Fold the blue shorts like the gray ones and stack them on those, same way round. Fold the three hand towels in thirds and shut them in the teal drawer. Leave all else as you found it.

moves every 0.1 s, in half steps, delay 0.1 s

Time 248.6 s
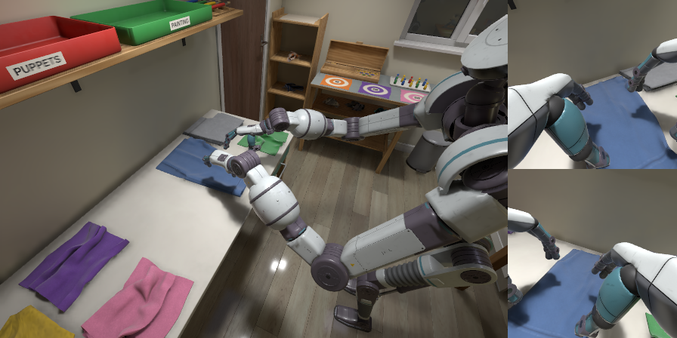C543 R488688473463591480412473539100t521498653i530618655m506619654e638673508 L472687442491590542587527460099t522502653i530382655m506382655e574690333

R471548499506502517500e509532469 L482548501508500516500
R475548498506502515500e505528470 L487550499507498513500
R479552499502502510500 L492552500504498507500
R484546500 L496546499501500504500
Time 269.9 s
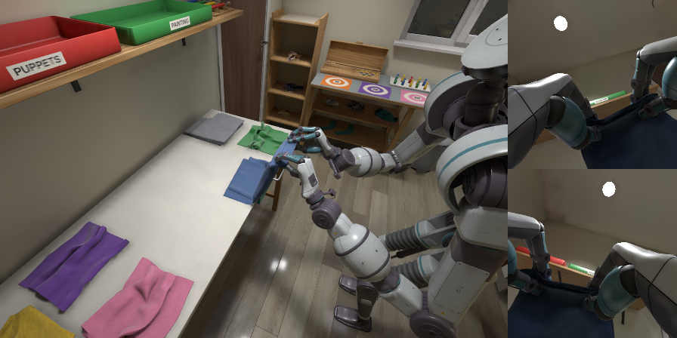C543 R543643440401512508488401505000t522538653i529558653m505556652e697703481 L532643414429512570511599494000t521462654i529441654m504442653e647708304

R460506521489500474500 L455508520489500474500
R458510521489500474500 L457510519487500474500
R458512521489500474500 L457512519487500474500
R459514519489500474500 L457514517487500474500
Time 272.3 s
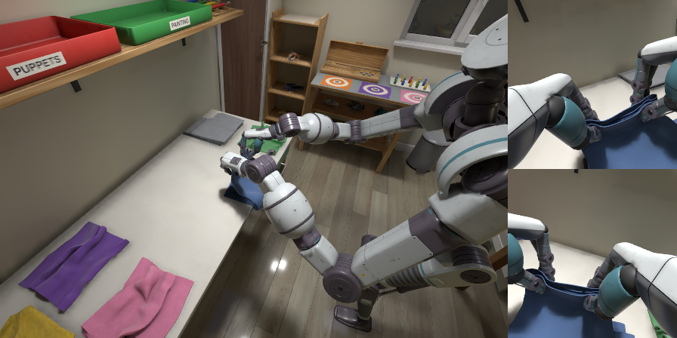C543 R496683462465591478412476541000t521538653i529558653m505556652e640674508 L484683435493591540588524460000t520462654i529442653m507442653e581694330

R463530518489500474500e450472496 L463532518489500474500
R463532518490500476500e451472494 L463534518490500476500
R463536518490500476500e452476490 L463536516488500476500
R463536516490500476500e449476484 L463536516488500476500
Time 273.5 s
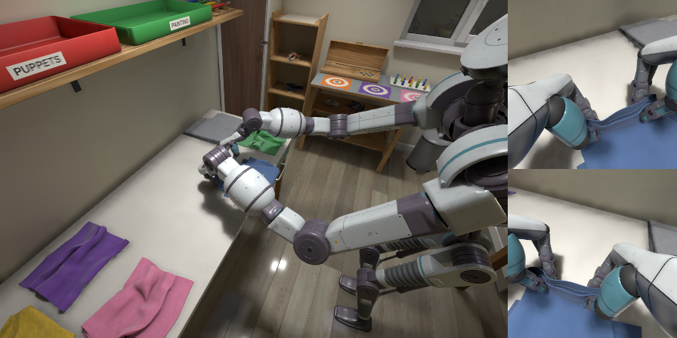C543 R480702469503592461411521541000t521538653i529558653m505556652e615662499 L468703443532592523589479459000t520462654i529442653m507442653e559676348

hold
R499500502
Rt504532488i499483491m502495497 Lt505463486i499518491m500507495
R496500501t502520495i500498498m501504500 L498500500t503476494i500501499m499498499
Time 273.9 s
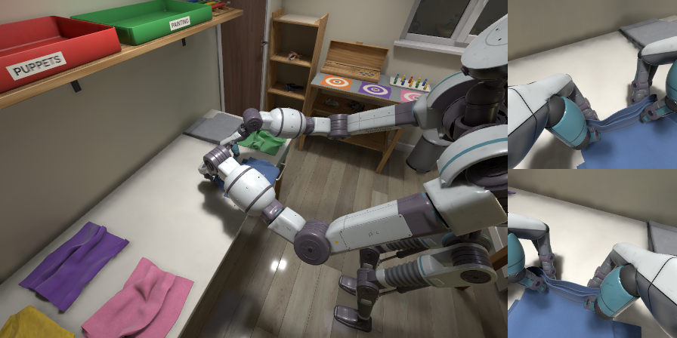C543 R480702469503592461411520541000t521538653i529558653m505556652e615662499 L468703443531592523589480459000t520462654i529442653m507441653e559676348

R496498501t501512500i500510502m501510502 L496500501t502486499i500493501m499493501
R496498501t500505501i500516503m500514502 L497500503t501493499i500488501m499489501
R496500501500500502500t500506500i500508500m501510501 L497500503t501492499i500493500m499493501
R496502501t500501499i500507498m501510500 L497498503500500502500t501497499i500493499m500492500
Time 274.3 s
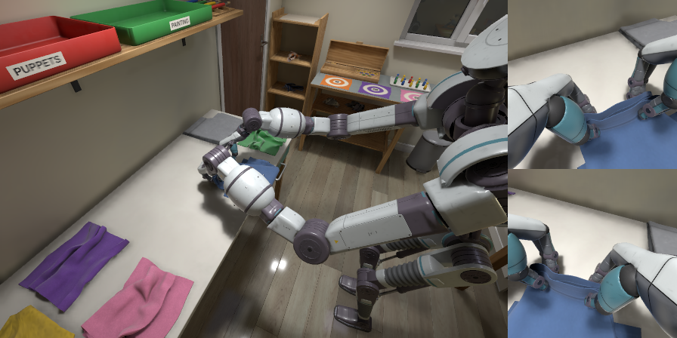C543 R479702469503592461411520541005t521544654i530571656m505569654e614662499 L467703443531592523589480459004t521456654i530431655m506431654e559676349

R497500503t500503499i500501498m501502500 L496498501t501497499m500496500
R496500501t500498500i500505499m500502500 L496500501t501503500i500494499m500495500
R496500501500498502500t500497500i500504500 L497500503t501502499i500497499m500499500
R496500501t500492500i500506500m499505500 L497500503500500502500t500507500i500494500m500498500
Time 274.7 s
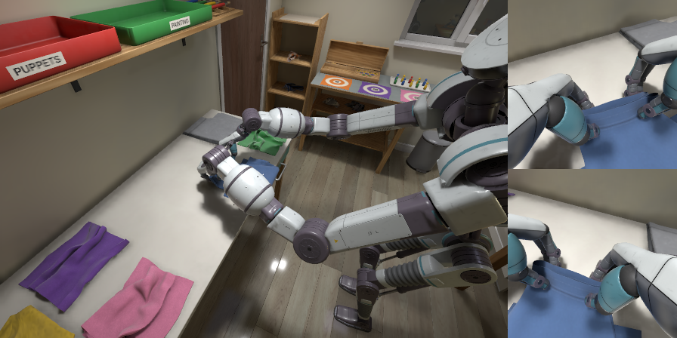C543 R479702470502592461411519541009t521544653i530576654m506574654e614662499 L466702443531592523589481459010t522455653i530424654m506425655e559675349

R497500503t500496500i500500501m500502500 Lt500504500i500499501
R496500501t500495500i500501501m500504500 L498500500t500507501i500498501m500496500
R496500501502500501500 L497498503t500504500i500501500m500497500
Rt500494500i500504500m500506500 Lt500506500i500497500m500495500
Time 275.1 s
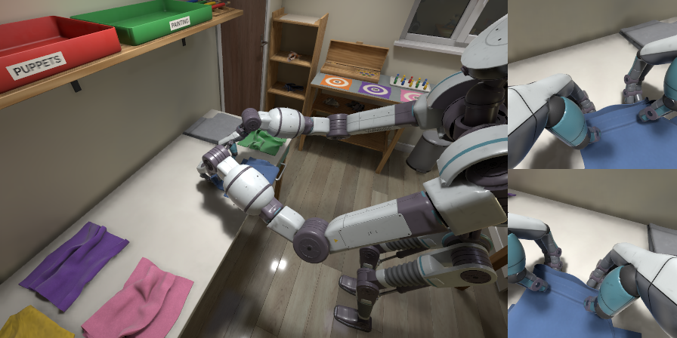C543 R478702470502592462410519540019t521538653i530579655m506578654e614662498 L466702444530593523589481459019t522461653i530421655m506422655e559675349

R496500501t500499500i500501500m500501500 L496500501500500502500t500501500i500499500m500499500
Rt500496500i500503500m500503500 Lt500504500i500497500m500497500
Rt500494500i500505500m500505500 L498500500t500506500i500494500m500494500
Rt500491500i500509500m500509500 Lt500509500i500491500m500491500
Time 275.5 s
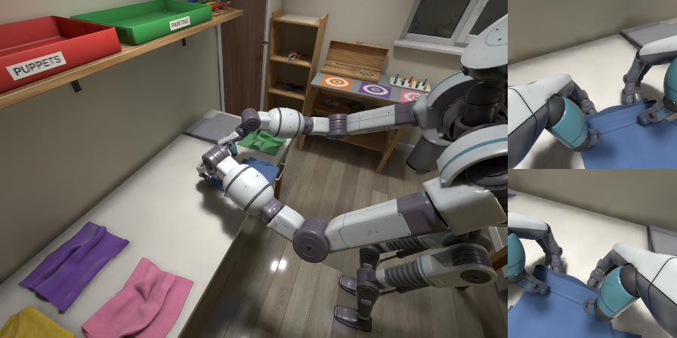C543 R477702470501593462410518541028t521533653i530583655m506582654e613662498 L465702444529593524590482459028t521466653i530418654m506418655e558675350

Rt500492500i500508500m500508500 Lt500508500i500492500m500491500
Rm500505500 Li500495500
Lt500503500
Rt501501500i500499500m500499500 Lt500499500i500501500m500501500
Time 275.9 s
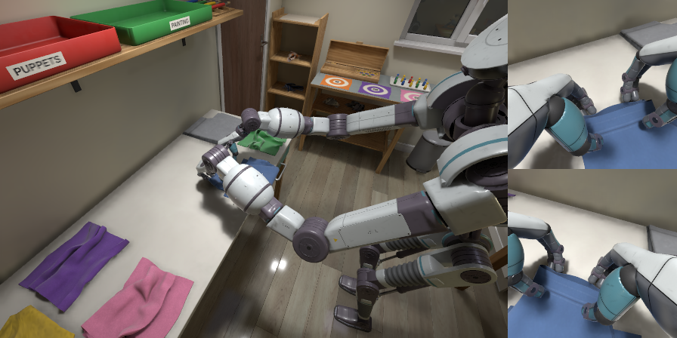C543 R477702470501593462410518541044t521526653i530590655m506590654e613662498 L465702444529593524590482459044t521474653i530410655m506409655e558675350

R494498508500500502500t501498500i500502500m500502500 L492498502502500501500t500503500i500498500m500498500
R485494520501500506500t501500500i500499500m500499500 L479496507503500503500t500501500i500501500m500501500
R478488528502500508500t500497500i500503500m500503500 L469490510504500507500t500504500i500496500m500497500
R478484528505500511500t500499500i500501500 L469482510505498511500t500501500i500498500
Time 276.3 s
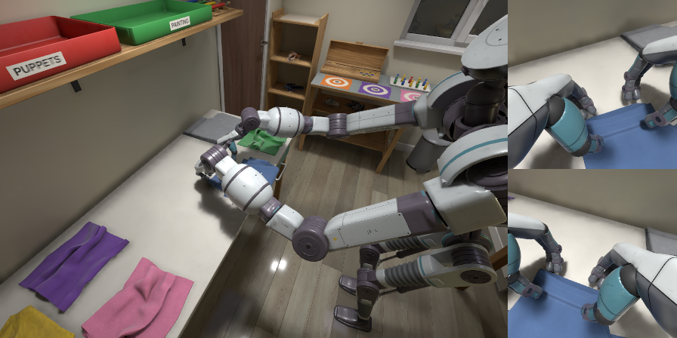C543 R474701474498593463410514541045t522525653i530591655m506591654e612661498 L461701445527593525590485459046t521476653i530409655m506409655e557673351

R486474518506500515500t500496500i500504500m500504500 L481474505506498515500t500503500i500496500m500496500
R498466507508500516500t500499500i500501500m500501500 L496466501507500519500t501500500i500499500m500499500
R509458496509500518500t500497500i500503500m500502500 L509458496509500518500t500503500i500497500m500498500
R516454492509502518500t500500501i500501500m500501500e533510525 L515452492509500518500t500501500i500499500m500499500
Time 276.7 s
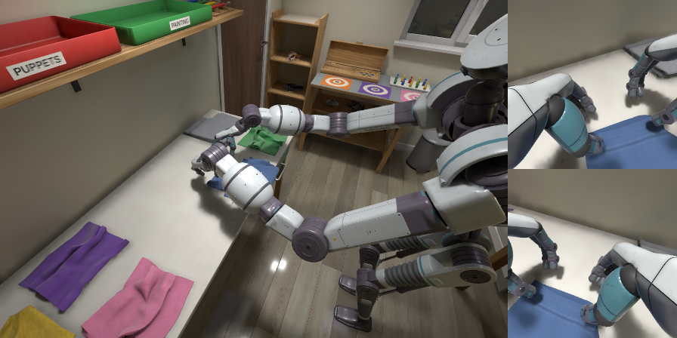C543 R472696476490594468409504541050t521523653i530594655m506594655e614661500 L459696446517594529591496459051t521477653i530406655m506406655e558674350

R519456493506502517500t500496500i500503500m500503500 L518456491508500516500t500504500i500497500m500497500
R517464494505500513500t500494500i500506500m500506500 L517464494505500513500t500506500i500495500m500494500
R513482495t500490500i500509500m500509500 L511480495504500507500t500510500i500491500m500491500
R505492497500498502500t500491500i500509500m500509500 Lt500509500i500491500m500492500
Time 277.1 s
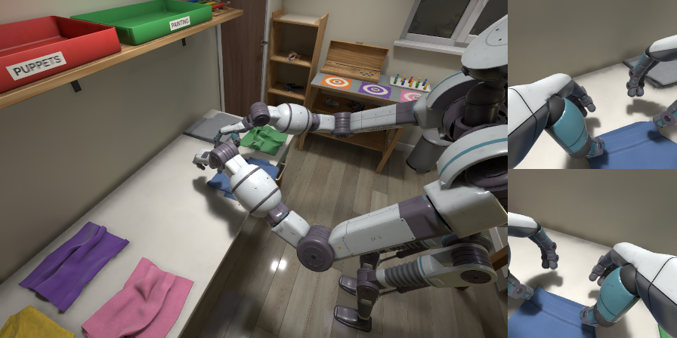C543 R476687475479594473409491541063t521517653i530600655m506600655e621663505 L462687445506594534591509459063t521484653i530400655m505399655e562679344

hold
R498500500500500500500 L500502500
hold
Ri500499500m500499500 Lt500499500i500501500m500501500
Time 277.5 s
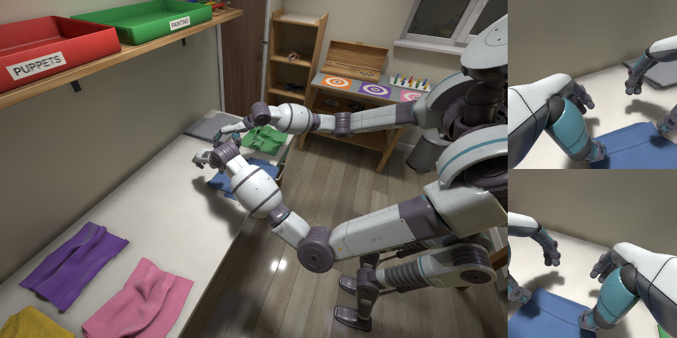C543 R476687475479594473409491541074t521511653i530605655m506606655e621663505 L462687445506594534591509459074t521489653i530394655m505395655e562679344

R513500501500500502500t500499500i500501500m500501500 L510500498500500502500t500501500i500499500m500499500
R528502503503500505500t501500500i500499500m500499500 L523500492501500506500t500499500i500501500m500501500
R547504507506502509500t500498500i500502500m500502500 L538502486501500510500t500503500i500498500m500497500
R561502505509502512500t500499500i500501500m500501500 L549500481502498516500t501500500i500501500m501500500
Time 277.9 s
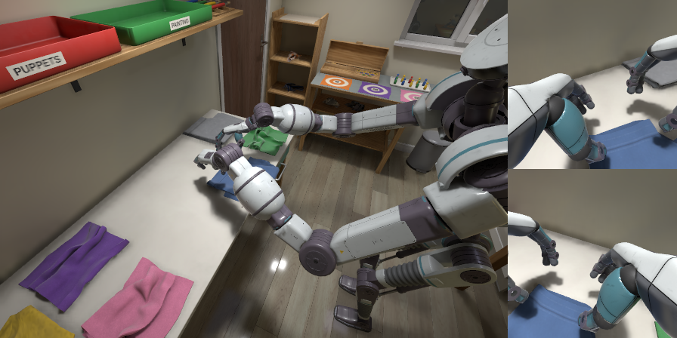C543 R481687475475594475410487541075t521510653i530605655m506606655e627666507 L466687443503594535590513459074t521489653i530394655m505395655e565683340

R567504505512500514500t500497500i500503500m500503500 L555502480503498518500t500503500i500497500m500497500
R564508506512500514500t500499500i500501500m500501500 L552506478503500518500t500501500i499500500m500500499
R557510506512502514500t500497500i500503500m500503500e568520522 L546508480503500518500t500503500i500497500m500497500
R551516506512502514500t500499500i500501500m500501500e564520517 L541510483502500516500t500501500i500501500m500499500
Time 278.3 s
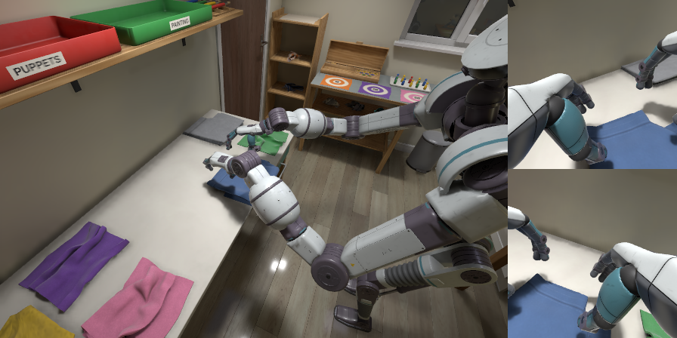C543 R492688477467593482412476541079t521508653i530608655m506608655e638671511 L475687439491593536589524460078t521491653i530393655m506393654e573689334

R545516505512500514500t500497500i500503500m500503500 L536510487502498516500t500503500i500497500m500496500
R540516504512500514500 L532512488503498518500
R534520504509500510500 L529520491503500514500i500497500m500498500
R527528501 L523526492502500508500
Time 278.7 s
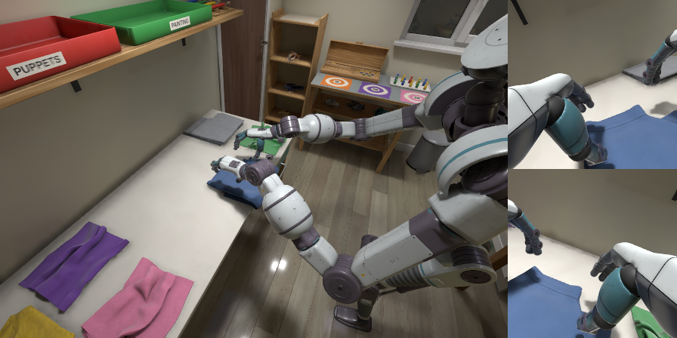C543 R502691478457590491415463538084t521506653i530610655m506611655e653676513 L483690436479590538585537462084t521494653i530390655m506389654e586697326

R519540503 L516540492t500501500
R517554504 L513552493
R513554503 L509552496
R509542502e517510494 L508540498
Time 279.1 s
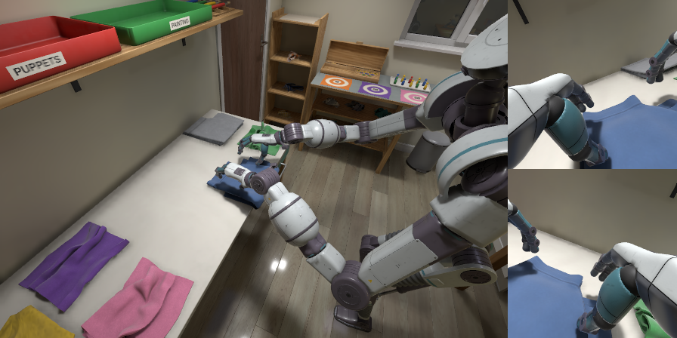C543 R505699479457590491415463538084t521505653i530611655m506611655e658679512 L485698435477590538584538462085t521495653i530390655m506389654e591699324

R504524501e508504498 L504524499
Re504502499
hold
L500502500
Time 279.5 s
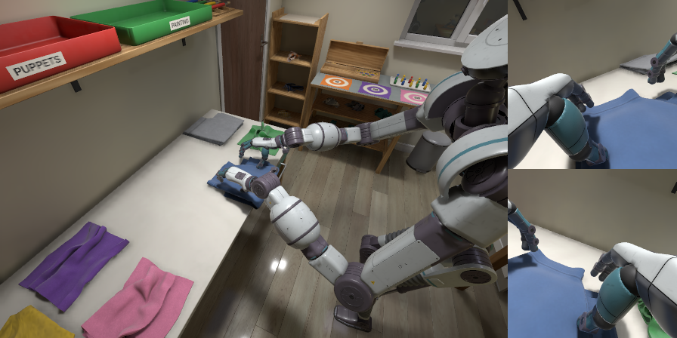C543 R506704479457590491415463538083t522506654i530611655m506611655e660680511 L486702435478590538585537462084t522494653i530390655m506389654e593700323

L500504500
hold
R498502500
R498504500t499498500
L498504500t499502500
Rt499498499
Rt499497499 Lt498502500
R498504500
hold
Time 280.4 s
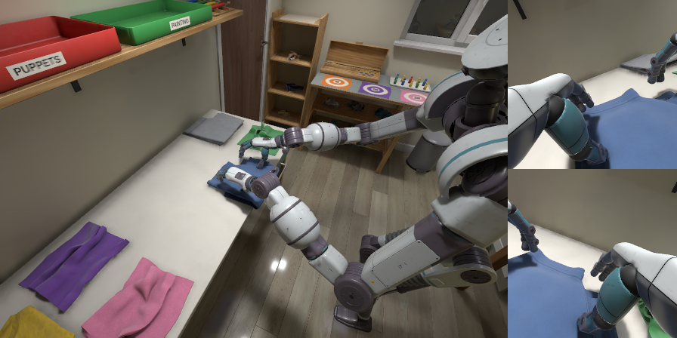C543 R506704479457590491415463538084t522506653i530611655m506611655e660680511 L486702435478590538585537462084t522494653i530390655m506389654e593700323

R498504499 L500504500
Lt497502500
hold
L499504502t497503499
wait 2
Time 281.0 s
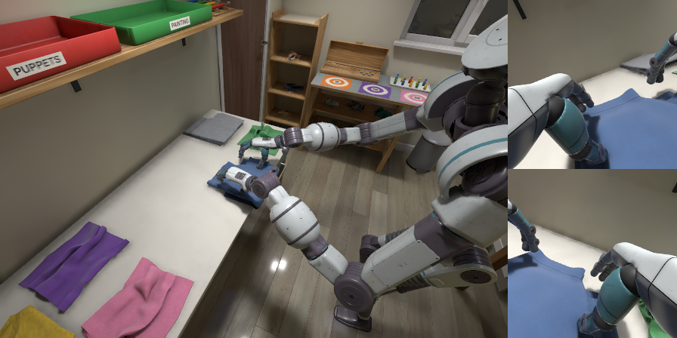C543 R506704479457590491415463538084t521505653i530611655m506611655e660680511 L486703435478590538585537462085t521494653i530390655m506389654e593700324

hold
R500504500500502502500t500498501 Lt498503500
L500504498
R504506499 L503504497
R507506496t500497500 L509504496
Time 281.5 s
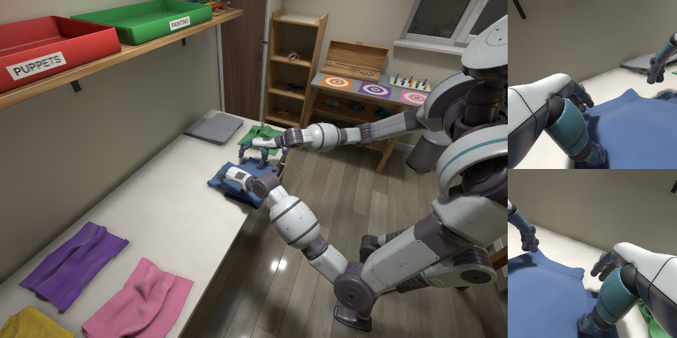C543 R506704479457590491416463539084t521506654i530611655m506611655e660681511 L486702435478590538585537462084t521494653i530390655m506389654e593701323

R513506493 L513504493
R516506492 L516504492
R520504491t499494499 L518504491
R518506491 L516504492t499505500
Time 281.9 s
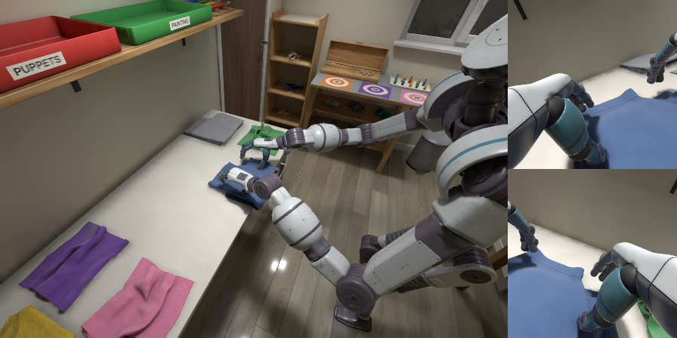C543 R508704478456590491416463539082t522508654i530611655m506611655e662681511 L488703434478590538585537462084t521493653i530390655m506389654e595701322

R513506493t499493499 L513504493
R509504496 L509504496
Rt499493499
hold
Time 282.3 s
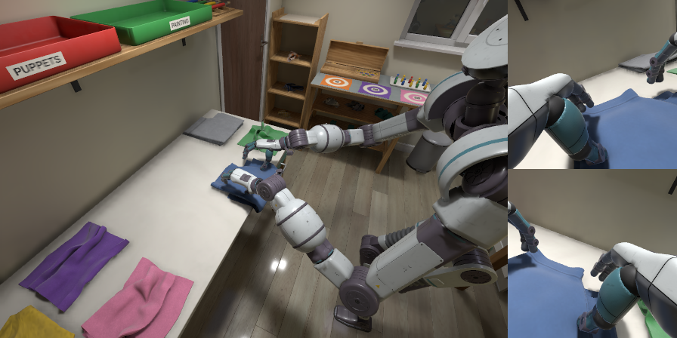C543 R511704476456590491416463539083t522507653i530611655m506611655e665682511 L491703432478590538585537462084t521494654i530390655m506389654e597702320

Rt498493499 Lt500505499
hold
hold
R502484500505500503500 L499484496499500504500t500505499
R506460499508502506500 L500464492501498510500
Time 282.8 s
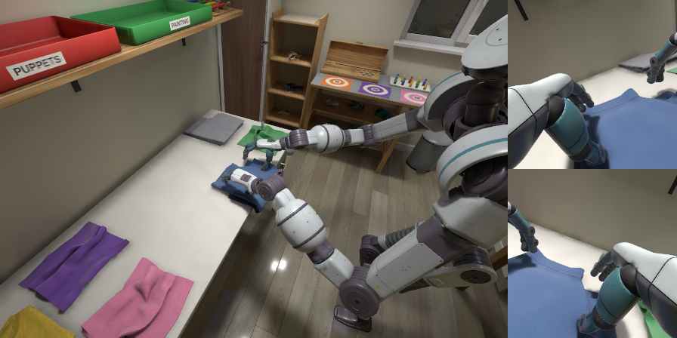C543 R512703476456590492416462538087t522503653i530611655m506611655e665682511 L492702432477590538584537462086t521496653i530390655m506389654e597702320

R512442497511504510500e505498503 L505448488500498516500
R519444493514504513500t500503501e513502501 L515448486501498518500t500500501
R531462486513504519500t501505501e535516491 L528464480505498521500t500497501
R546486478512502524500 L546488478510498524500t500496501
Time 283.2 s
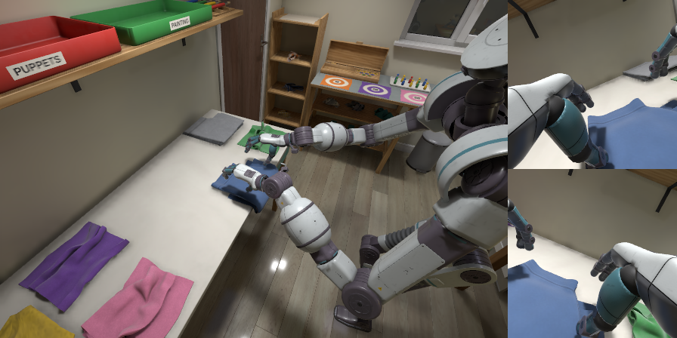C543 R515692475448585501421451537088t521502653i530611655m506611655e668683510 L494692429465585539579549464088t521498653i530389655m506389654e601703317

R564498469513500526500t501503500 L567500471511500526500
R579498463513500526500 L582498465511500526500
R591502460511500526500e610538453 L591500458513500526500
R592504458511500528500e615534448 L592504458513500526500
